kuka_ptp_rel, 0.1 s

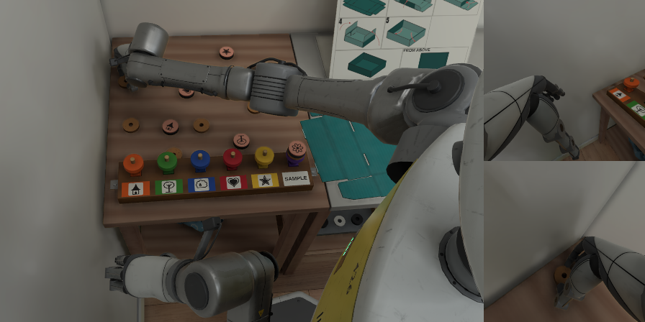R joints 43 25 -27 44 21 -49 55, 808 -379 774, 4 20 -98, 85 -53 -7, 22, tips 15 23 122, 17 76 123, 7 47 78, -11 44 70. L joints 2 7 -57 134 -34 -105 80, 410 46 926, 19 -29 -94, -86 -51 -2, 104, tips 9 10 133, 25 -112 135, 6 -113 135, -11 -113 131. Torso joints 791. Base. Camera 202 209 1718, 19 -48 -86, -88 -47 7

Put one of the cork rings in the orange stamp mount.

R: GRIP(6.3)
R: SET_middle({middle_x 0.0, middle_y 0.0, middle_z -1.4})
R: SET_ring({ring_x 0.0, ring_y 0.0, ring_z -1.8})
